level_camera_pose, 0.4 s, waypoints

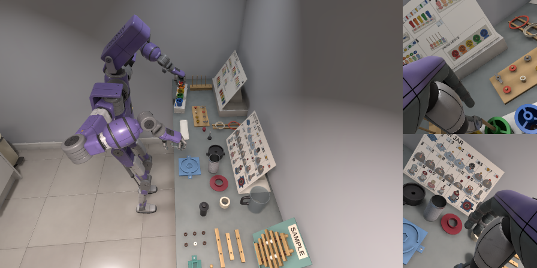R -96 877 751, 0 100 1, 99 0 10, 56, tips 15 11 124, 24 82 125, 6 82 126, -10 40 66. L -113 1018 1482, 4 100 -1, -99 4 -10, 7, tips 15 -31 124, 15 -63 126, 6 -44 74, -10 -40 66. Base. Camera 2070, 3 72 69, 100 -4 0
R476719438500600501599500510056t500500500i500500500m500500500r500500500 L472755621504600499401504490007t500500500i500500500m500500500r500500500 B500500500

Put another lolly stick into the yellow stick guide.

L472749620504600499401504491007
